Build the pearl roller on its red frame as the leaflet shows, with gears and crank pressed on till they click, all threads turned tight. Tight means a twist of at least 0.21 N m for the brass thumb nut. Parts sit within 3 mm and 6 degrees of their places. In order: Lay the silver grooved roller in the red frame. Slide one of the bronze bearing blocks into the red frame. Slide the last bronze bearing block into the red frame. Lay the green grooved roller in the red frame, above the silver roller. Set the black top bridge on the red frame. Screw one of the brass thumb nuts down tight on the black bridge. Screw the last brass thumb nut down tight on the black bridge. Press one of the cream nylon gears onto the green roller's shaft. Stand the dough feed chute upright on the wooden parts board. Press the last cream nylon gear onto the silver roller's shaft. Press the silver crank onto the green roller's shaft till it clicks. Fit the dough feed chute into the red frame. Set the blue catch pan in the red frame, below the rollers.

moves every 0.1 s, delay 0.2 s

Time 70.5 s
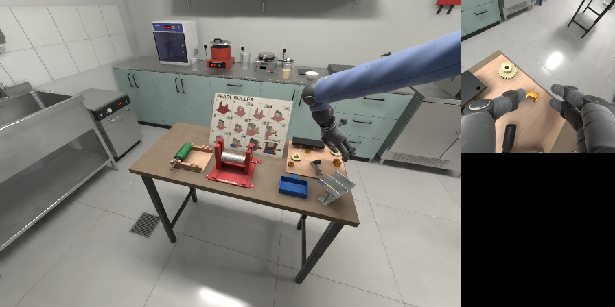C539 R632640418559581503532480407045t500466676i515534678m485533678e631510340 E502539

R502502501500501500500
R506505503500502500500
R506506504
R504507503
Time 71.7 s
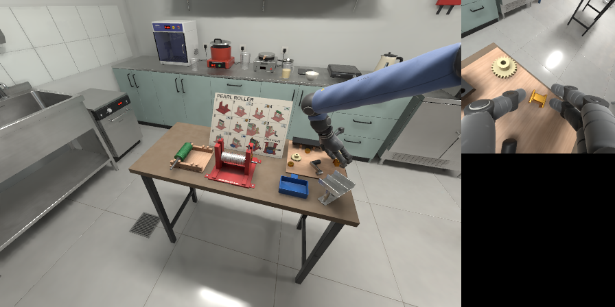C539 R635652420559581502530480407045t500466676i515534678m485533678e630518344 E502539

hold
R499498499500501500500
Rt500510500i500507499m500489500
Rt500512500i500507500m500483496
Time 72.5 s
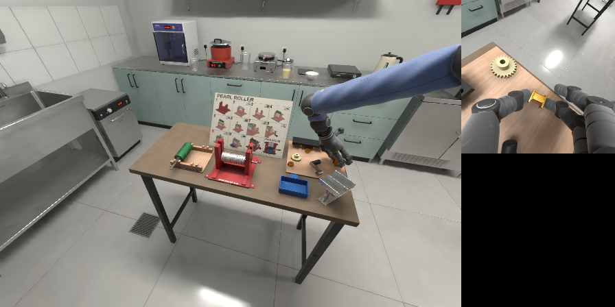C539 R635653420559581501530480407033t500474677i515540678m485519675e630519344 E502539

Rt500513498m500483492
Rt500517496m500483492
Rt500521494
Rt500523491
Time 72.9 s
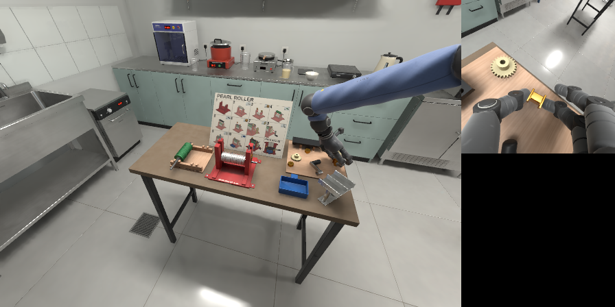C539 R635652420559581501530480407032t500475678i515540678m485518674e630518344 E502539

hold
R499498498
hold
hold
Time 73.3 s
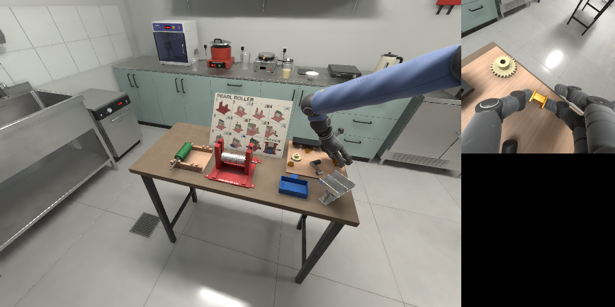C539 R635653420559581501530480407030t500479677i515540678m485521675e630519344 E502539

hold
hold
R498496499
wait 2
R499498499
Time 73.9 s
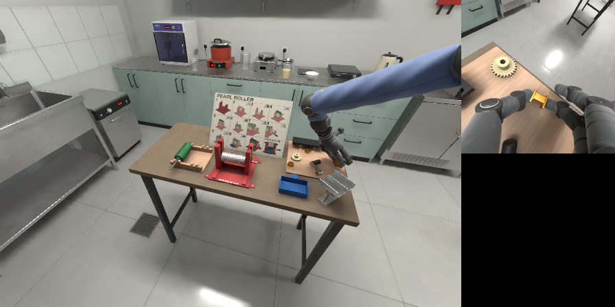C539 R635652420559581501530480407030t500479677i515540678m485522675e629518344 E502539

hold
R495492499500499500500
R487481499500497500500
R473469498501493500500
R457460498500490500500
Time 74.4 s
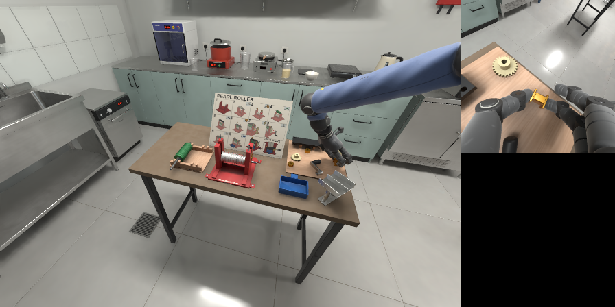C539 R632649420559581502532480407030t500479677i515540678m485522675e629516343 E502539

R447461498500488500500e481474501
R443471498500487500500e477479504
R441479498500486500500e477485506
R441481499499486500500e477487506
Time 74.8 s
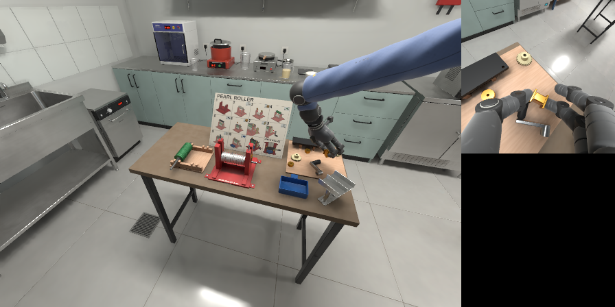C539 R611635420557581514548481414030t500479677i515540678m485522675e623504343 E502539

R443480498499486500500e475486506
R442479498500486500500e465474503
R441479498500486500500e461471501
R440478498500486500500e467479501
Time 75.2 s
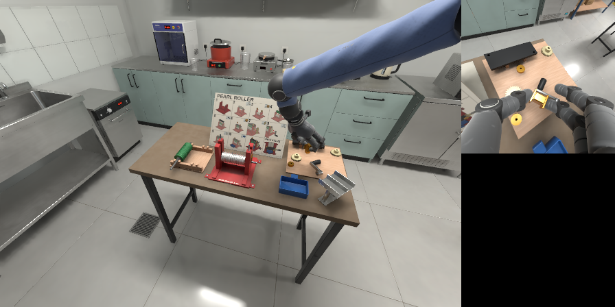C539 R586627419553581525565480427029t500479677i515540678m485522675e610494344 E502539

R442479498500486500500e475486501
R443480498500486501500e476488501
R444481498500486501500e476489501
R442480498500486500500e475489501
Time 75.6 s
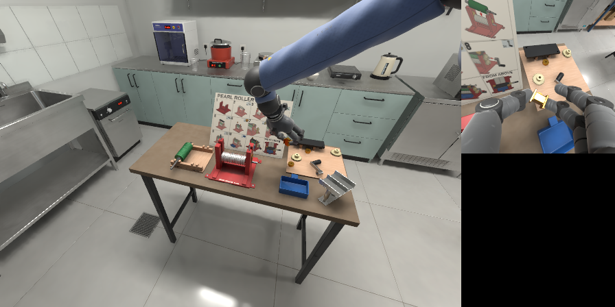C539 R561618419547581536579480443029t500479677i515540678m485522675e596485344 E502539

R441480498500486500500e475491501
R441479498500485500500e476491499
R443479498500485500500e477491498
R443479498500486501500e477492499
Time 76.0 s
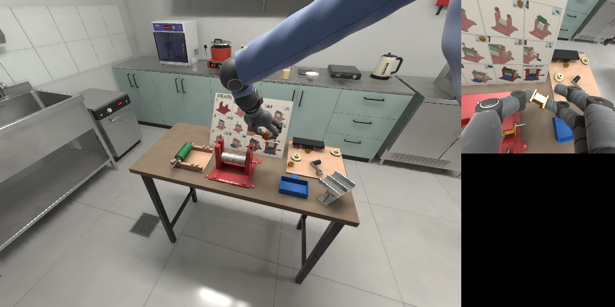C539 R535610419538580546590479462029t500479677i515540678m485522675e584479344 E502539

R442481498500486501500e476493499
R442481499500486500500e476494499
R443489499500486500500e476499502
R446503498500486500500e476506507
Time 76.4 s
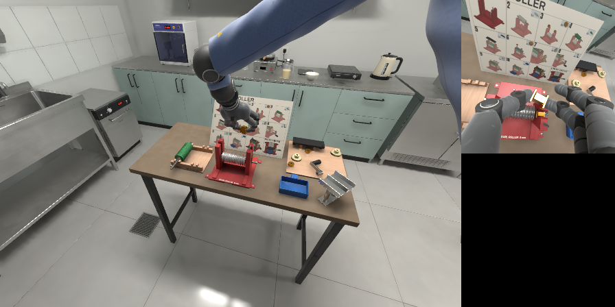C539 R509602419527581553596480482029t500479677i515540678m485522675e572475342 E502539

R456512499500488501500e483516512
R471514499500493501500e493521514
R485511499500496501500
R494505499
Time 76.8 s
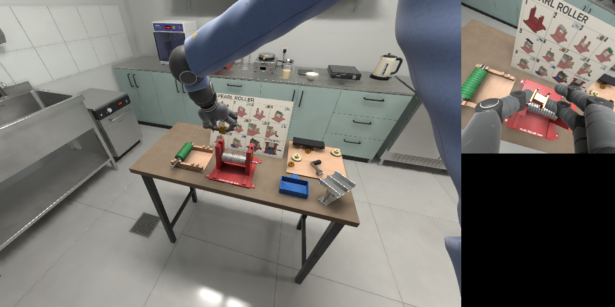C539 R491606419518581556598480498029t500479677i515540678m485522675e564480346 E502539

R498500498
R498498498
hold
hold
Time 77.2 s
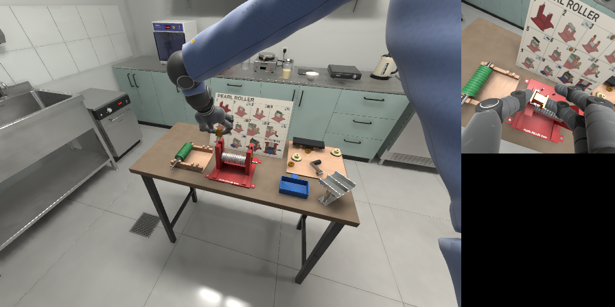C539 R489608419517581556598480499029t500479677i515540678m485522675e563481347 E502539

hold
hold
hold
hold
hold
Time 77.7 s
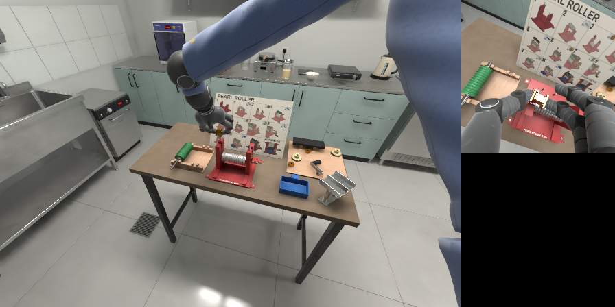C539 R489608419517581556598480499029t500479677i515540678m485522675e563481347 E502539

R499499498
hold
R499499499
R499499499
hold
R498499499500499498500
R495505500498497493500
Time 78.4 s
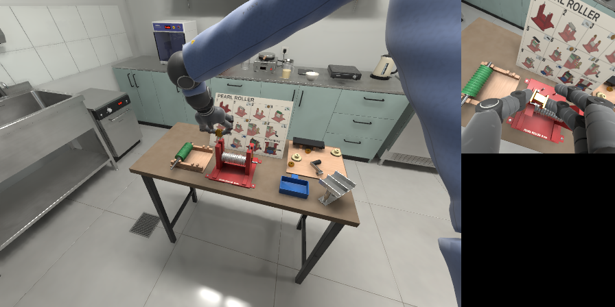C539 R489608419517581556598480499029t500479677i515540678m485522675e563481347 E502539

R491511501495495487500
R490514502494494484500
R492513501495494485500
R496511499497496491500
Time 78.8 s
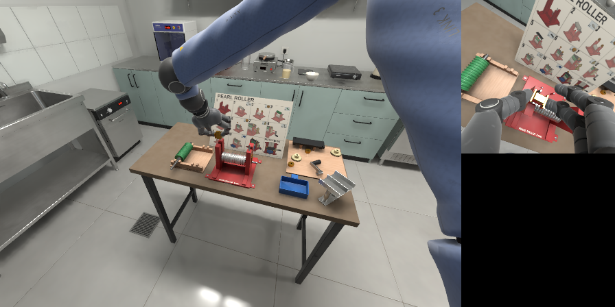C539 R486613420526581552593465508029t500479677i515540678m485522675e550484348 E502539

R499509498
R501506499500500499500
R501504499
R501501498
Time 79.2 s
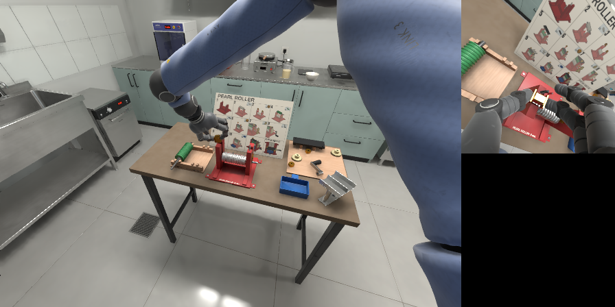C539 R486617420531580551590457512029t500479677i515540678m485522675e544487349 E502539

R502500498
R503499498500500501500
R503499497501500503500
R504501498503500509500
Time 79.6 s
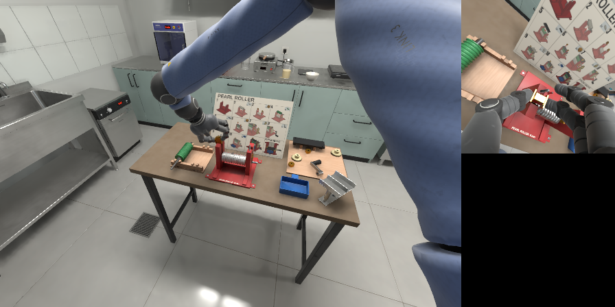C539 R487618420531580551590458512029t500479677i515540678m485522675e546487350 E502539

R504503498504500513500
R503501498503500510500
hold
R499499499
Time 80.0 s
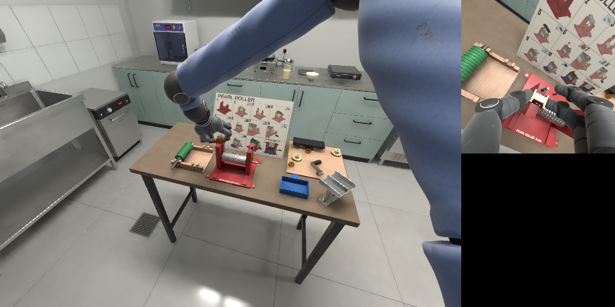C539 R488620419519581555595470510029t500479677i515540678m485522675e557488351 E502539

hold
R500499499500500501500
R502501498502500505500
R503504498503500509500
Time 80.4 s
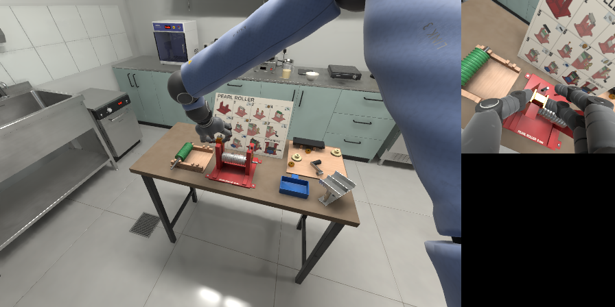C539 R488620419518582555595472510029t500479677i515540678m485522675e559488351 E502539

R502513498502500507500e518512506
R501521499e504515508
R499522499e497516508
R499517499e497514507
